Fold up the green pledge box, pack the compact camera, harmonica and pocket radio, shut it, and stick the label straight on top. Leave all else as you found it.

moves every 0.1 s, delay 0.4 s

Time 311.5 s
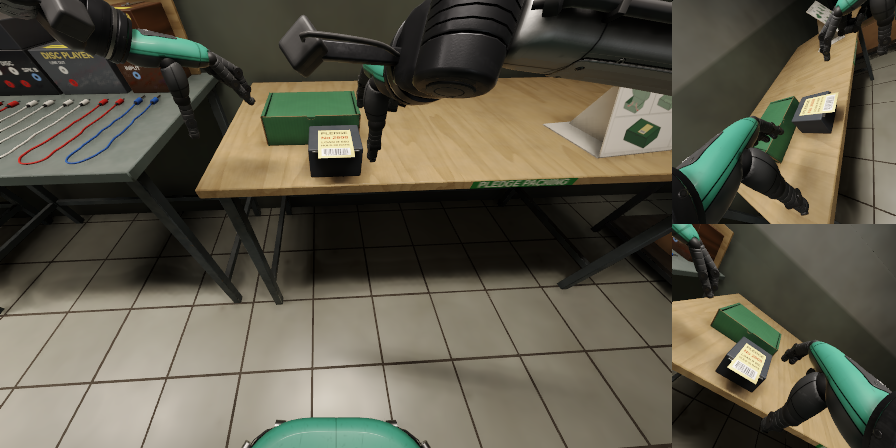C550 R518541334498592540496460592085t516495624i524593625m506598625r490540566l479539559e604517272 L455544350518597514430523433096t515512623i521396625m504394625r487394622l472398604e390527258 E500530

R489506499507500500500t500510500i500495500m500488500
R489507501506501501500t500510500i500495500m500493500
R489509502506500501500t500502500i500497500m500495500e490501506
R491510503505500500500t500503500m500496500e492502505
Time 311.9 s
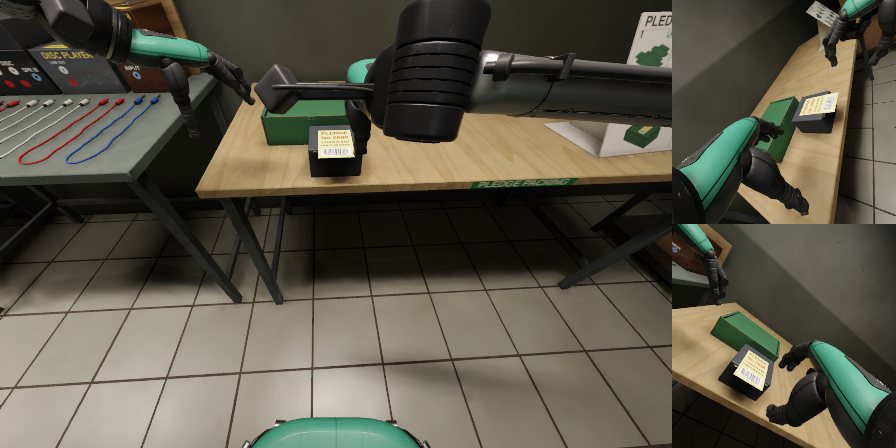C550 R513543334498587550496450587054t515511624i524579626m506583625r490540566l479539559e601518275 L455544350518597514430523433096t515512623i521396625m504394625r487394622l472398604e390527258 E500530

R494510504504500500500i500498500m500498500e494504504
R497510505503500500500t501513497i499494498m500494498r500500498l500500499
R499511506503500500500t500501500i500499500m500499500r500501500l501500500
R500509506t500499500i500501500r500500501
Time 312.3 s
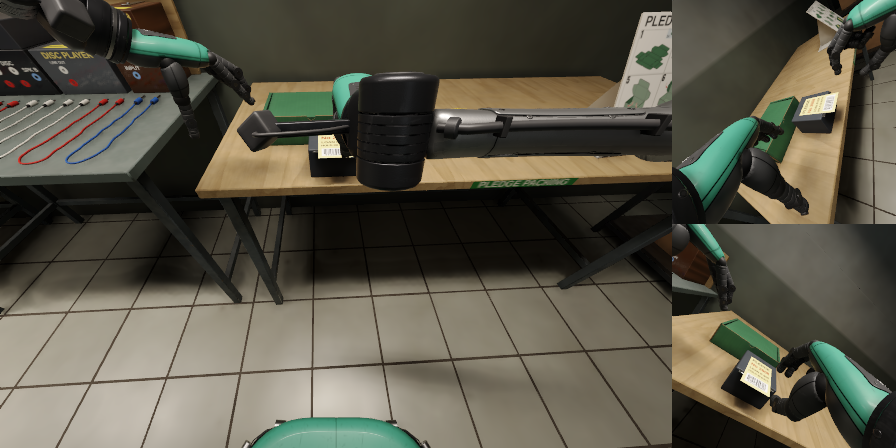C550 R508546334497582558497442582033t515522624i524570626m506572625r490540566l479539559e597520278 L455544350518597514430523433096t515512623i521396625m504394625r487394622l472398604e390527258 E500530

R500508505502500500500m500502501r500500501l500500501
R500506504502500500500
R500505503502500500500m500501500
R500503502
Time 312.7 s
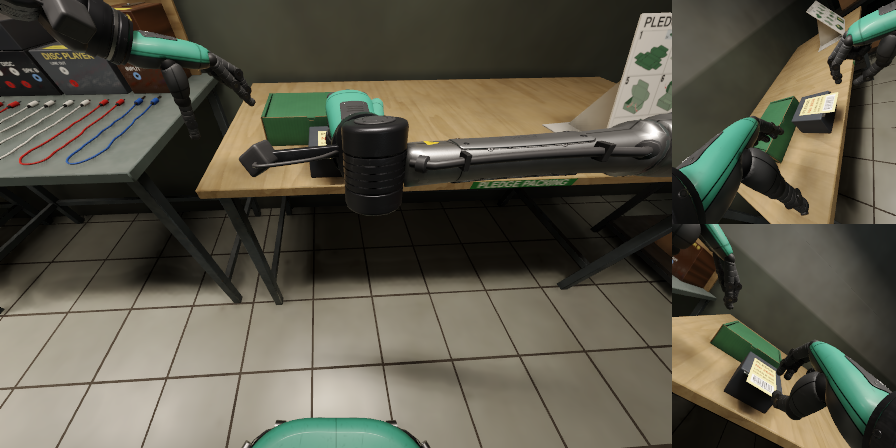C550 R507550337497579562496438578021t515529623i523566624m506567624r490540565l479539559e595522279 L455544350518597514430523433096t515512623i521396625m504394625r487394622l472398604e390527258 E500530

hold
hold
hold
R500515503508500501500
